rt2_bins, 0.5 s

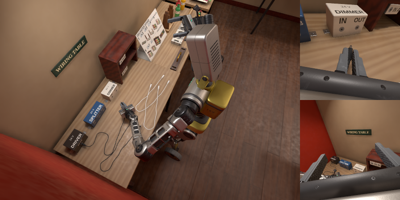R 340 -126 598, 72 69 -7, 70 -72 2, 110. L 510 237 65, 82 -40 -41, -44 -90 2, 10. Base. Camera 27 625 1239, 24 -40 -88, -85 -53 1

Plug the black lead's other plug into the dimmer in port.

0 128 128 128 128 128 128 0 159 114 124 136 141 199 254 128 128 128
